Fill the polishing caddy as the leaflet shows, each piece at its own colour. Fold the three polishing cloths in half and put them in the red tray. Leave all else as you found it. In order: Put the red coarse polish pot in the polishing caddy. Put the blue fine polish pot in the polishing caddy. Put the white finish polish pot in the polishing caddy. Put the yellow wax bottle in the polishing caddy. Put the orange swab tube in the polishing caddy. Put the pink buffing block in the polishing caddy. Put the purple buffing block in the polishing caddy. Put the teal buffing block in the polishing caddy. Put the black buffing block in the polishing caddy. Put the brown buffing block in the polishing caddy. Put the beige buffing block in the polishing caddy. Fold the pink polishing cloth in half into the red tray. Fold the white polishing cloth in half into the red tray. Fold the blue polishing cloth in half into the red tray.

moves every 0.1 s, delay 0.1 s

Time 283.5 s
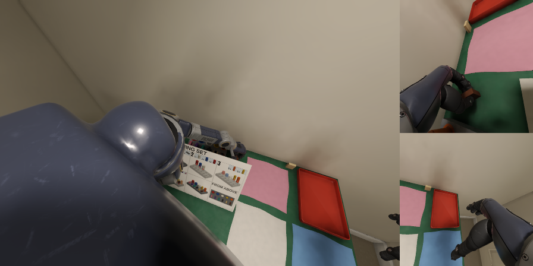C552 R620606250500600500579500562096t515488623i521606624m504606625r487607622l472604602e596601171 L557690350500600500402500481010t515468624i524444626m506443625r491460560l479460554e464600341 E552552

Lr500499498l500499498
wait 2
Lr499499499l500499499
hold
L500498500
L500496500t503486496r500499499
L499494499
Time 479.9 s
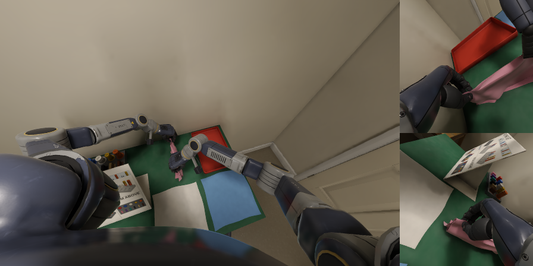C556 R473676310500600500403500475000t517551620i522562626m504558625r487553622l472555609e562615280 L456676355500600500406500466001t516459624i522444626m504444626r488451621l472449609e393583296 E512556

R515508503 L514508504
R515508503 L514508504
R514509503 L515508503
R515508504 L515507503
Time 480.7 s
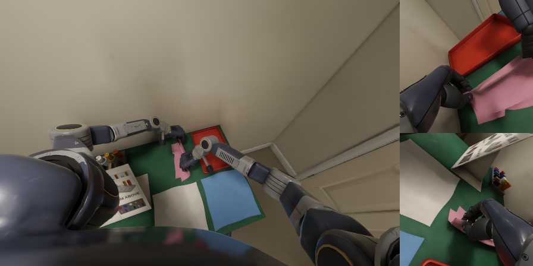C556 R485683314500600500403500475000t517551620i522562626m504558625r487553622l472555609e567617275 L468683358500600500406500466001t516459624i522444626m504444626r488451621l472449609e402589303 E512556

R513507503e505499499 L513506503
R513507502e505499499 L512506502
R512506502e504500498 L511506502
R510506501e503500498 L510505502
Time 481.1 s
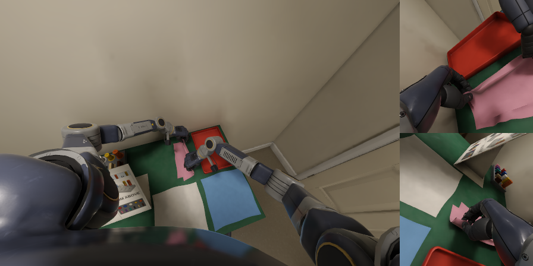C556 R489686315500600500403500475000t517551620i522562626m504558625r487553622l472555609e569618274 L473686360500600500406500466001t516459624i522444626m504444626r488451621l472449609e406591305 E512556

R510505502 L510505502
R509505502 L509505502
R509505501 L509504502
R508505501 L508504501
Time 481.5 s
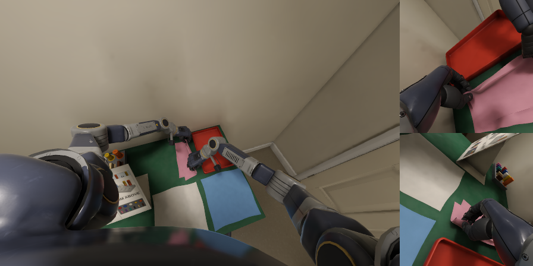C556 R493689316500600500403500475000t517551620i522562626m504558625r487553622l472555609e570618274 L477689361500600500406500466001t516459624i522444626m504444626r488451621l472449609e410593307 E512556

R508504501 L508504501
R507504501 L507504501
R507504501 L506503501
L504502500
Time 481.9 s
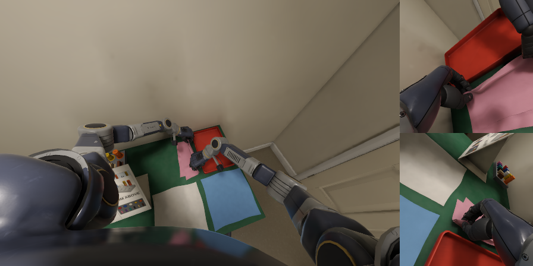C556 R496691317501600500403501475000t517551620i522562626m504558625r487553622l472555609e570618273 L480691362500600500406500466000t516459624i522444626m504444626r488451621l472449609e413595308 E512556

R502500499
hold
hold
hold
R499495499 L499495499
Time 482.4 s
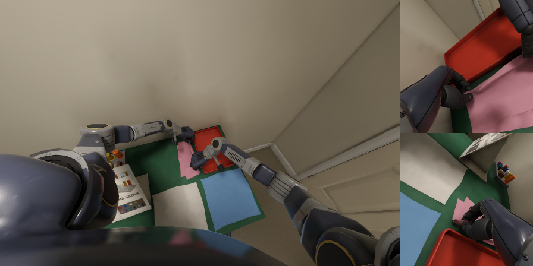C556 R497691318501600500403501475000t517551620i522562626m504558625r487553622l472555609e570618273 L481691362500600500406500466000t516459624i522444626m504445626r488451621l472449609e414595308 E512556

R498491498 L498491499
R499488499 L498488500
R499488499 L499487500
R500487500500500501500 L499486500501500500500
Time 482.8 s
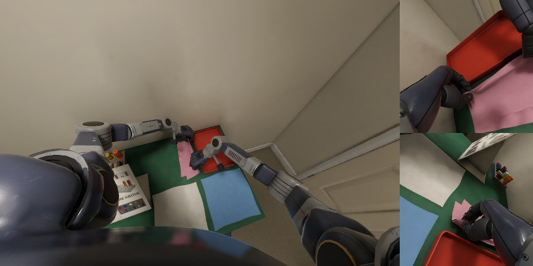C556 R496687318500600500403500475000t517551620i522562626m504558625r487553622l472555609e571618273 L480687362500600500406500466000t516459624i522444626m504444626r488451621l472449609e412592309 E512556

R501486500 L500485500
R502484502 L502484501502500500500
R504483503 L504483503503501501500e498489505
R508482504 L508482504503500502500e501487507
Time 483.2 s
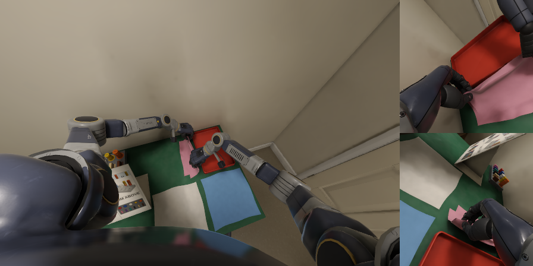C556 R497680319500600500403500475000t517551620i522562626m504558625r487553622l472555609e573617273 L480680363500600503406501467000t516459624i522444626m504444626r488451621l472449609e409587310 E512556

R511483505 L511482505504500501500e504485510
R512485506 L512485505504500501500e506485511
R513488506 L513488505503500501500
R513491505 L514491505
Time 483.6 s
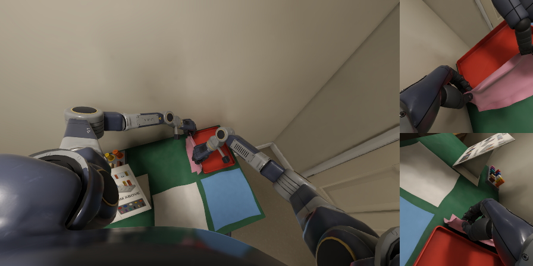C556 R501675321500600500403500475000t517551620i522562626m504558625r487553622l472555609e575616274 L484675366498600508406501467000t516459624i522444626m504444626r488451621l472449609e410581314 E512556

R514493505 L514493506
R514494505 L513494506
R513495504e507495503 L513494505
R513497503 L513495504
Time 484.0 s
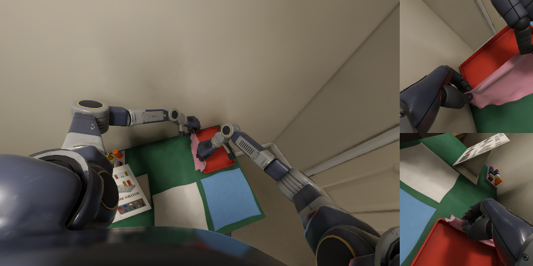C556 R507672324500600500403500475000t517551620i522562626m504558625r487553622l472555609e578614274 L490672369498600508406501467000t516459624i522444626m504444626r488451621l472449609e415579317 E512556

R513498503 L512497503
R512498503 L512498503
R510498503 L510498503
R506499501 L506499501
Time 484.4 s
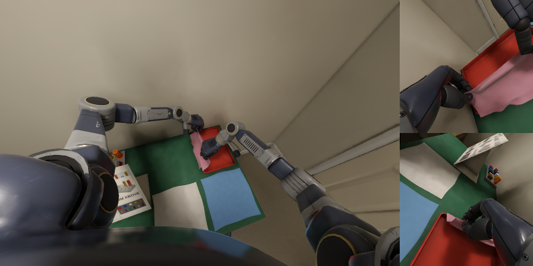C556 R512671326499600500403500475000t517551620i522562626m504558625r487553622l472555609e581613274 L496671371498600508406501467000t516459624i522444626m504444626r488451621l472449609e420578320 E512556

hold
hold
hold
hold
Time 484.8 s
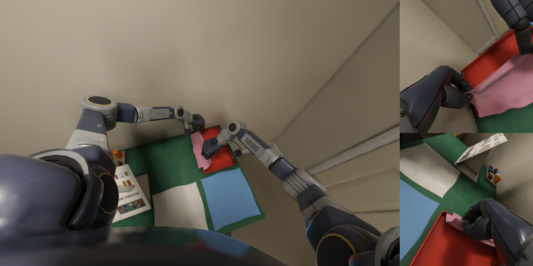C556 R513671326500600500403500475000t517551620i522562626m504558625r487553622l472555609e581613274 L496671371498600508406501467000t516459624i522444626m504444626r488451621l472449609e420578321 E512556

hold
L500500499
hold
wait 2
R501502499 L500501499
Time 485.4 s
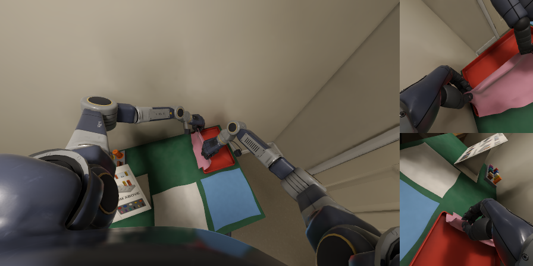C556 R513671326500600500403500475000t517551620i522562626m504558625r487553622l472555609e581613274 L496671371498600508406501467000t516459624i522444626m504444626r488451621l472449609e420578321 E512556

R501508499e500508501 L500508499e502510500
R500516498e500517501 L500516499e502518500
R500520498e500521501 L500520499e501523500
R500519499e500520501 L500518500e501521500
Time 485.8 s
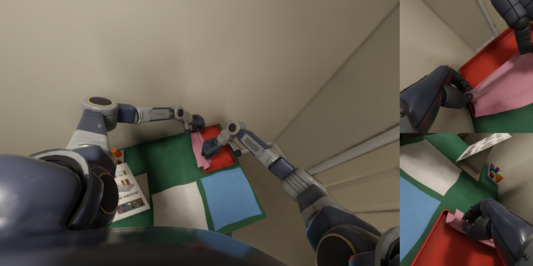C556 R513671326500600500403500475000t517551620i522562626m504558625r487553622l472555609e581612274 L496672371498600508406501467000t516459624i522444626m504444626r488451621l472449609e420577321 E512556

R500513499e500514502 L500513499e501515501
Le502508501
hold
hold
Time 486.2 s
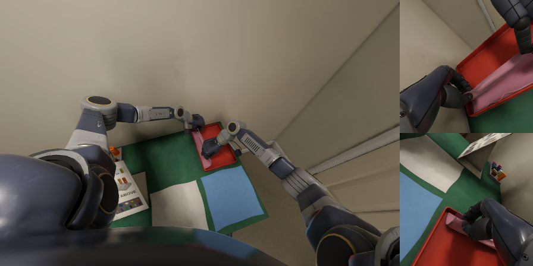C556 R513671326500600500403500475000t517551620i522562626m504558625r487553622l472555609e581613274 L496671371498600508406501467000t516459624i522444626m504444626r488451621l472449609e420578320 E512556

hold
hold
R504500500 L503499500
R507501501 L507499501
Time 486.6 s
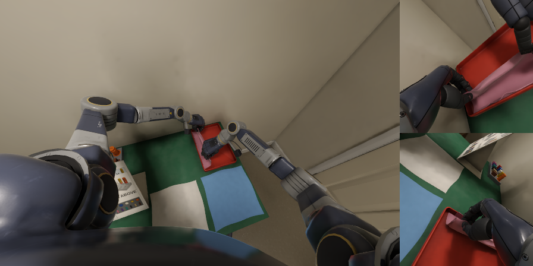C556 R513671327500600500403500475000t517551620i522562626m504558625r487553622l472555609e581613274 L497671371498600508406501467000t516459624i522444626m504444626r488451621l472449609e421578321 E512556

R509501502 L509499502
R509501502 L509500503500500501500
R510501502 L510501503
R511502503 L510501503
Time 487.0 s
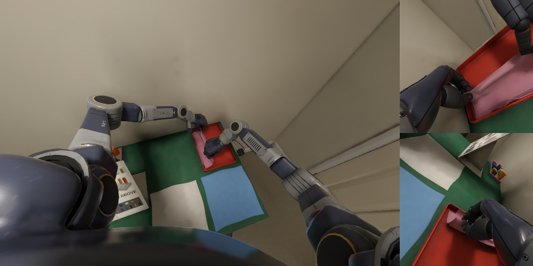C556 R516672328500600500403500475000t517551620i522562626m504558625r487553622l472555609e582613274 L500671373497600508406500467000t516459624i522444626m504444626r488451621l472449609e424578322 E512556

R512503503 L511501502
R512503503 L512501503
R513504503500500499500 L514502503
R514505503 L514503504
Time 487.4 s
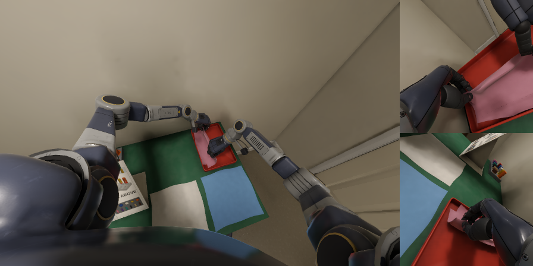C556 R522673330500600500403500475000t517551620i522562626m504558625r487553622l472555609e583612274 L506672374497600508406500467000t516459624i522444626m504444626r488451621l472449609e430580324 E512556

R514505503 L513504503
R514505503 L513505503
R513506503 L513506503
R512506502 L512506503
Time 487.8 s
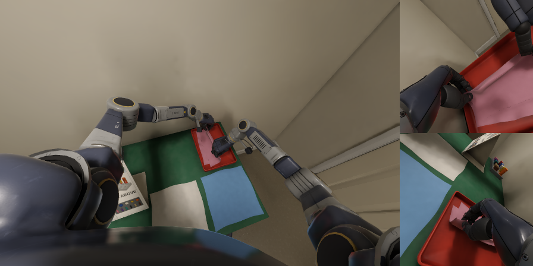C556 R528676332500600500403500475000t517551620i522562626m504558625r487553622l472555609e583612274 L511675376497600508406500467000t516459624i522444626m504444626r488451621l472449609e435582324 E512556

R510506502 L510506502
R509506502 L508506501
R507506501 L507505501
R506505501 L507505501
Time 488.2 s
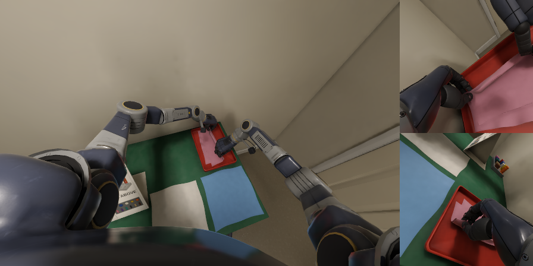C556 R532679333500600500403500475000t517551620i522562626m504558625r487553622l472555609e583612274 L515678377497600508406500467000t516459624i522444626m504444626r488451621l472449609e441586324 E512556

R506505501 L506505501
R505504500 L504504501
R503502499 L503502499
hold
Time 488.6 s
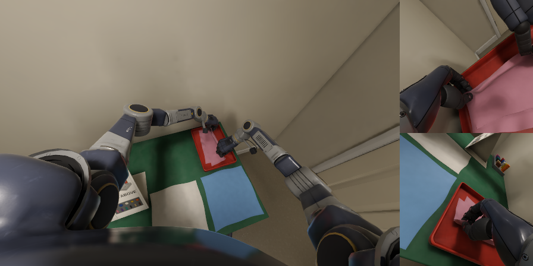C556 R534681334500600500403500475000t517551620i522562626m504558625r487553622l472555609e583611274 L518680378497600508406500467000t516459624i522444626m504444626r488451621l472449609e445588323 E512556

L499499499
hold
R500500499
hold
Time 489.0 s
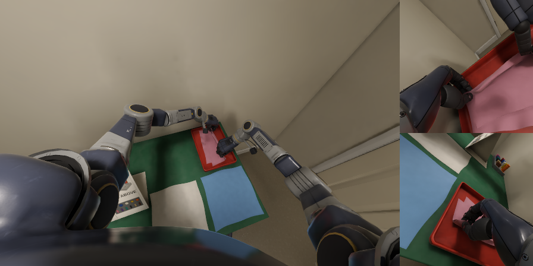C556 R534681334500600500403500475000t517551620i522562626m504558625r487553622l472555609e583611274 L518680378497600508406500467000t516459624i522444626m504444626r488451621l472449609e445588323 E512556

L500498499
L500498500
hold
hold
hold
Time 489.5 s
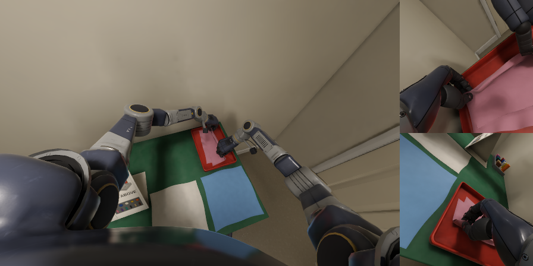C556 R534681334500600500403500475000t517551620i522562626m504558625r487553622l472555609e583611274 L518680379497600508406500467000t516459624i522444626m504444626r488451621l472449609e446588323 E512556

R501499499
R503499499t500502499i499488496m500496498r500501500l500502500
R505499500t499490502i499495498m500501499r500506500l500507501
R505498500t498483504i499499499m500503500r501507499l500508500
R506497500t498480504i499503499m500506500r501509499l500507500
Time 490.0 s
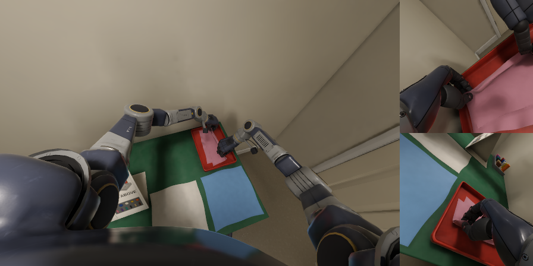C556 R536681334500600500403500475000t517549620i522561626m504558625r487555622l472557609e583611274 L518680379497600508406500467000t516459624i522444626m504444626r488451621l472449609e446588323 E512556

R506495501t499485503i500504501m500505501r500505500l500505500
R503492501t500492501i500504500m500504500r500505500l500505500
R500490499i500503500m500503500r500503500l500504500
R497488496t500498500i500503500m500503500r500504500l500504500e506497500
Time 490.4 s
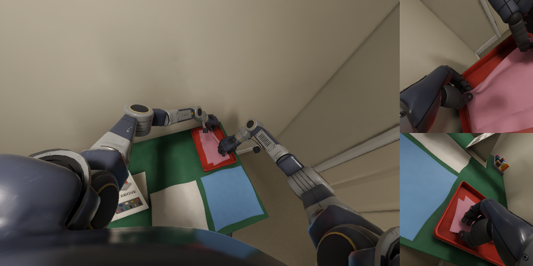C556 R538679335500600500403500475020t515529625i521563625m504564625r487564622l472566609e585611274 L518680379497600508406500467000t516459624i522444626m504444626r488451621l472449609e446588323 E512556

R494487494
R495491496t500499500r500501500
hold
hold
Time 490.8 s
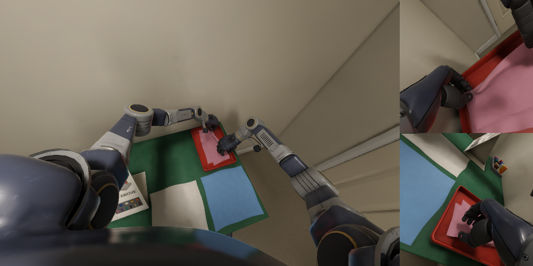C556 R536674333501600500403501475024t515527625i521566626m504566625r487567622l472569609e587610273 L518680379497600508406500467000t516459624i522444626m504444626r488451621l472449609e445588323 E512556

hold
hold
hold
R499499499
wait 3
R496499495500499500500t500499500i500501500m500501500r500501500
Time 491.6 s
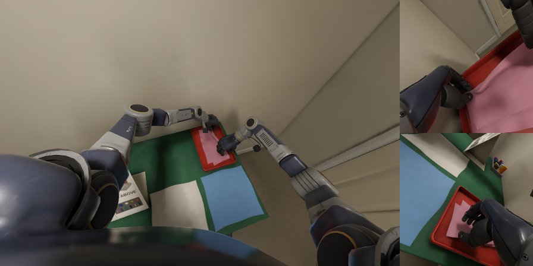C556 R536674333500600500403500475024t515527624i521566626m504566625r488567622l472569609e587610273 L518680379497600508406500467000t516459624i522444626m504444626r488451621l472449609e445588323 E512556

R491499491500498501500i500502500l500501500
R488500489500497501500m500501500
R487500487500496500500t500498500i500502500m500502500r500501500l500502500
R485500486500496500500r500501500
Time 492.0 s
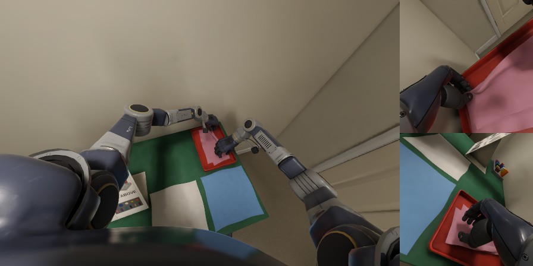C556 R532674330500600500404500471026t515527624i521568626m504567625r488568622l472570609e586611272 L518680379497600508406500467000t516459624i522444626m504444626r488451621l472449609e445588323 E512556

R485501487500496500500m500501500
R486504488500496500500
R487507489500497500500
R489508491500498500500
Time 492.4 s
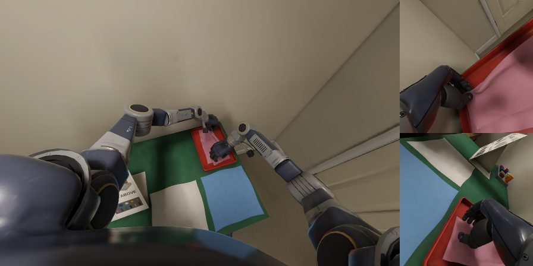C556 R525676324500600500406500465029t515525624i521569626m504569625r487569622l472571609e584614271 L518680379497600508406500467000t516459624i522444626m504444626r488451621l472449609e446588323 E512556

R492508494501498500500
R496505496
hold
hold
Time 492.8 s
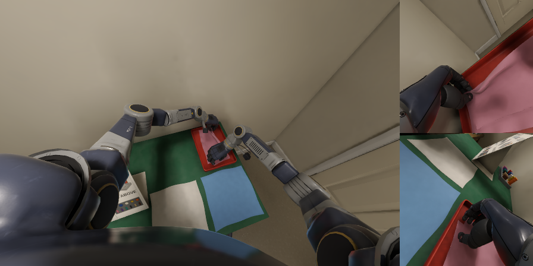C556 R523679323500600500407500464029t515525624i521569626m504569625r487569622l472571609e583615270 L518680379497600508406500467000t516459624i522444626m504444626r488451621l472449609e446588323 E512556

R502501499502501501500
R503503499504502502500
R503504499505503502500
R503504499505503502500
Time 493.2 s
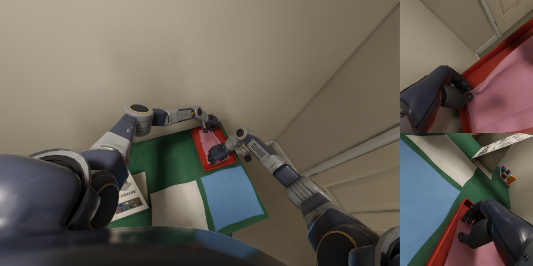C556 R524680323498600505406500466029t515525624i521569626m504569625r487569622l472571609e584616266 L518680379497600508406500467000t516459624i522444626m504444626r488451621l472449609e446588323 E512556

R503504499505503502500
R503503499504503501500
hold
R500500499501500501500
